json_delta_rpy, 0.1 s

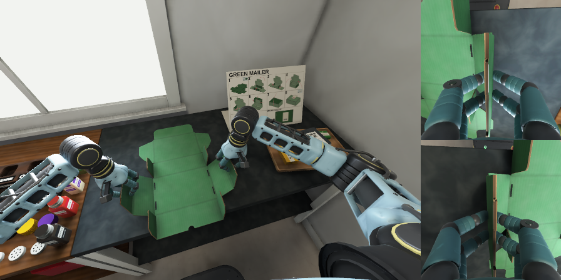R 453 -176 89, 1 16 -99, -1 99 16, 0, tips 19 -9 126, 19 5 125, -19 5 125, -19 -9 126. L 448 181 88, 1 -16 -99, -2 99 -16, 0, tips 19 8 127, 19 -6 126, -19 -6 126, -19 8 127. Base. Head -15 47. Camera 130 -21 612, 66 -18 -73, -26 -97 0

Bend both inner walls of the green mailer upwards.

{"right": {"position": {"x": -0.4, "y": 11.8, "z": 6.1}, "rotation": {"roll": -1.2, "pitch": 0.0, "yaw": 0.5}, "ring": {"ring_x": 0.0, "ring_y": -2.7, "ring_z": 1.0}}, "left": {"position": {"x": 0.5, "y": -11.7, "z": 5.9}, "rotation": {"roll": 1.3, "pitch": 0.0, "yaw": 0.0}, "thumb": {"thumb_x": 0.0, "thumb_y": 2.2, "thumb_z": 1.2}, "index": {"index_x": 0.0, "index_y": -3.2, "index_z": 2.1}, "middle": {"middle_x": 0.0, "middle_y": -3.3, "middle_z": 2.3}, "ring": {"ring_x": 0.0, "ring_y": 3.2, "ring_z": 2.1}}}
